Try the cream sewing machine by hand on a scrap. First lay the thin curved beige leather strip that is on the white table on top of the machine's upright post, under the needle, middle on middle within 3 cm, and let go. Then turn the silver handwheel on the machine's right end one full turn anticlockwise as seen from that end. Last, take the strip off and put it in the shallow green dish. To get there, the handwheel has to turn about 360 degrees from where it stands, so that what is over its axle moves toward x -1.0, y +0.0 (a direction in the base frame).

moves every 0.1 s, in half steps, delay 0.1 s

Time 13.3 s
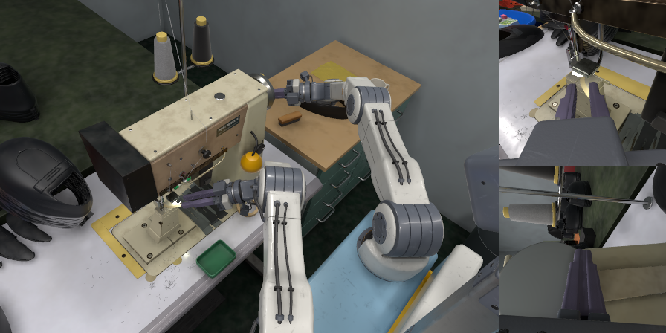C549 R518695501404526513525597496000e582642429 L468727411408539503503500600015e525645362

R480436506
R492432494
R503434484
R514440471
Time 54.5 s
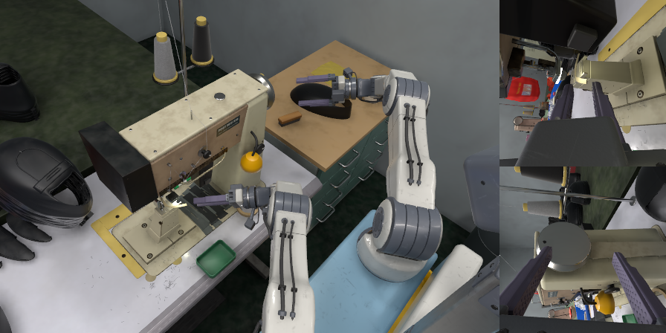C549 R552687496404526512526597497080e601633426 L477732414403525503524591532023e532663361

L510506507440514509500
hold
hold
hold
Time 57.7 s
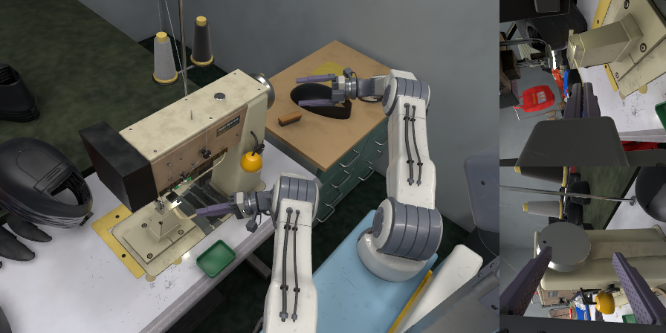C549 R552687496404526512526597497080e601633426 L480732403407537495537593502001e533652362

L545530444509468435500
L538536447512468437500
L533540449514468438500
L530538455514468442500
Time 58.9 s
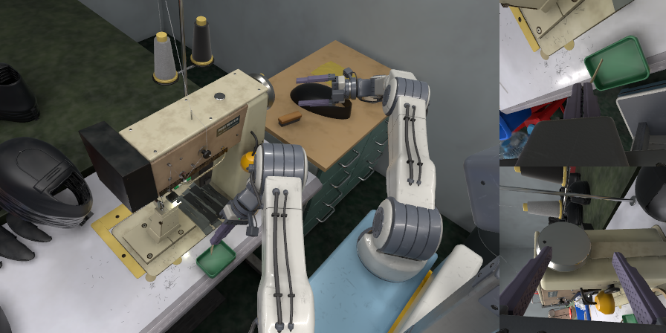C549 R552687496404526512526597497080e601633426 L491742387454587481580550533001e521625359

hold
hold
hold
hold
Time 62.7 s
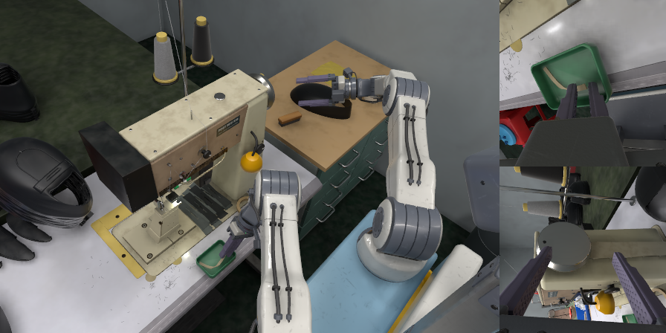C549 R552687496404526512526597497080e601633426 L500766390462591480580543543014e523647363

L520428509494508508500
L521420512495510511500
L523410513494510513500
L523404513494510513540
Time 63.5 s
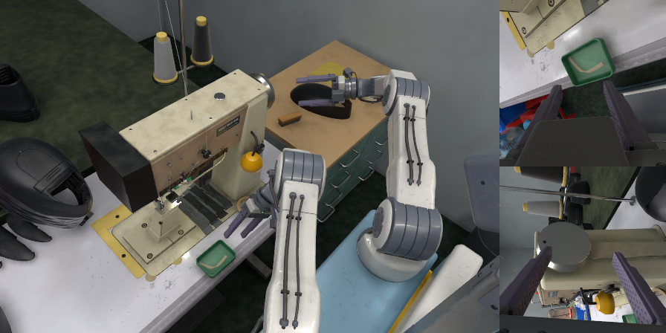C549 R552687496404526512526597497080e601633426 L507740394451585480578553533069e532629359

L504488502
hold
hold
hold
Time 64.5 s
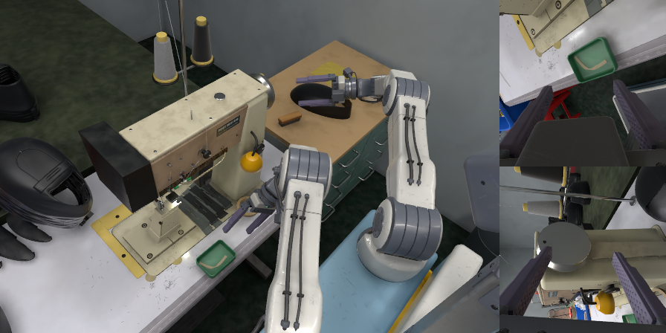C549 R552687496404526512526597497080e601633426 L508737394450584479578555532079e533628359

done
